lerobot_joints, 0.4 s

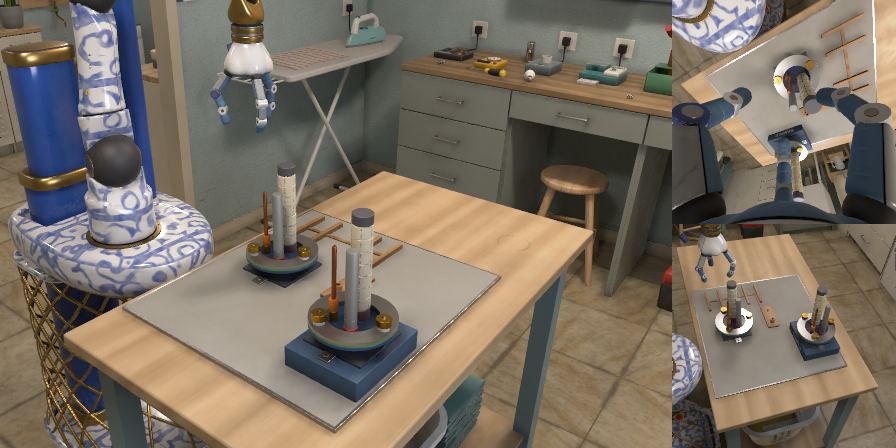R joints 14 -12 34 102 7 89 -15, 328 141 1158, -1 -1 -100, 82 57 -1, 79, tips 0 -48 146, 41 24 146, -41 24 146. Torso joints 487. Base. Camera 1201 -725 1538, -54 71 -45, 79 61 1
{"j1.pos": 13.6, "j2.pos": -12.0, "j3.pos": 34.1, "j4.pos": 101.7, "j5.pos": 6.6, "j6.pos": 88.8, "j7.pos": -14.8, "grip.pos": 56, "thumb_x.pos": 0.0, "thumb_y.pos": -47.7, "thumb_z.pos": 146.5, "index_x.pos": 40.9, "index_y.pos": 23.8, "index_z.pos": 146.3, "middle_x.pos": -41.3, "middle_y.pos": 23.7, "middle_z.pos": 146.4, "t1.pos": 487.3, "forward.pos": 0.0, "left.pos": 0.0, "turn_left.pos": 0.0}

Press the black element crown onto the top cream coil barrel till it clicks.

{"done": true}
